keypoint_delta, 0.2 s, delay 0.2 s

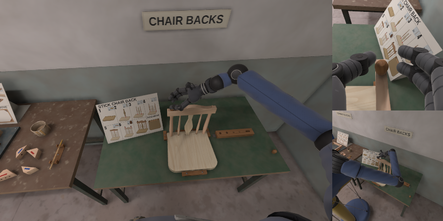R 37 623 602, -80 59 7, 4 -6 100, 34, tips 0 -31 178, 15 26 178, -15 27 178. Base. Camera 996, 0 75 66, 100 0 0

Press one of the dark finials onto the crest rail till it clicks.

R498524490501499516500500484t500511498i500493500m500493500 B500500500
